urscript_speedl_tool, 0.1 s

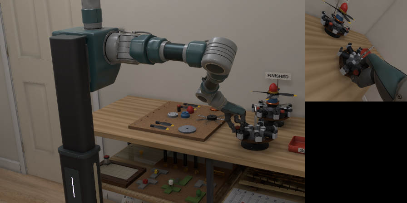R 324 611 1505, 16 99 2, 98 -16 14, 4, tips 15 34 124, 15 61 125, 6 45 63, -10 43 55, -22 42 51. Base. Camera 695, -1 30 95, 100 5 0

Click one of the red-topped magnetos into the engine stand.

speedl(in_tool([-0.003, 0.007, 0.007, 0.20, 0.02, 0.00]), a=5)
rq_move(255)
set_thumb([0.000, 0.000, 0.000])
set_index([0.000, 0.000, 0.000])
set_middle([0.000, 0.000, 0.000])
set_ring([0.000, 0.000, 0.000])
set_little([0.000, 0.000, 0.000])
set_base([0.000, 0.000, 0.00])
